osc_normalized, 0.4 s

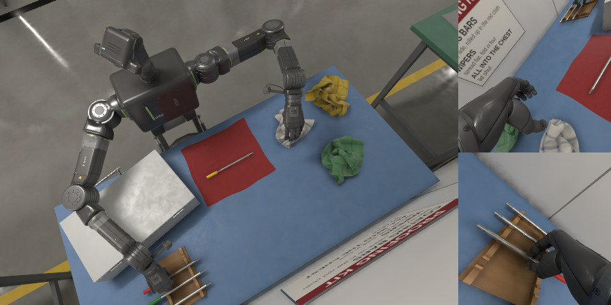R 660 -298 881, 0 0 -100, 100 5 0, 4, tips 15 34 124, 24 53 126, 6 53 125, -10 43 56, -22 41 51. L 384 402 1042, 0 -1 -100, -91 42 0, 60, tips 15 -9 124, 21 -84 126, 4 -85 125, -12 -85 122, -27 -83 111. Base. Camera 741 12 2019, -36 13 -92, 47 88 -6

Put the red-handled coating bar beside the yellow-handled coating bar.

[0.004, 0.004, 0.054, 0.000, 0.000, 0.000, 1.00, 0.000, 0.000, 0.000, 0.000, 0.000, 0.000, 0.000, 0.000, 0.000, 0.000, 0.000, 0.000, 0.000, 0.000, 0.000, 0.000, 0.000, 0.000, 0.000, 0.000, 0.000, -0.25, 0.000, 0.000, 0.000, 0.000, 0.000, 0.000, 0.000, 0.000, 0.000, 0.000, 0.000, 0.000, 0.000, 0.000, 0.000, 0.000, 0.000, 0.000]
